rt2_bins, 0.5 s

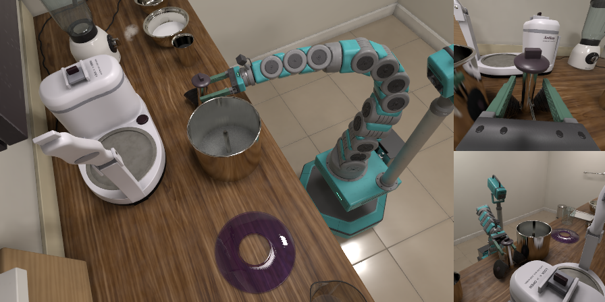R 572 -230 1019, 97 -21 -15, -22 -98 -2, 58. Camera 692 487 1798, -11 -51 -85, -92 39 -11

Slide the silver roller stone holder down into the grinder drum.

0 131 128 128 128 128 128 198
